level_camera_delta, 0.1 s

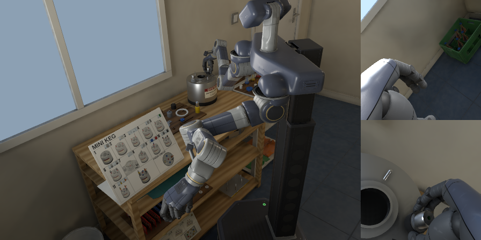R 132 787 1918, 0 100 -1, -57 1 82, 28, tips 14 24 124, 24 67 125, 6 67 125, -10 40 62, -21 40 56. L -66 721 621, 0 100 0, 93 0 37, 45, tips 15 -17 124, 24 -76 126, 7 -77 125, -10 -40 66, -21 -39 60. Base. Camera 979, -4 52 85, 100 8 0

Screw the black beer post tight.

R499500500500554500485t502515497i499491498m500494498r500500497l500500498 L500500500500500500499t500500500i500500500r500500499l500500500
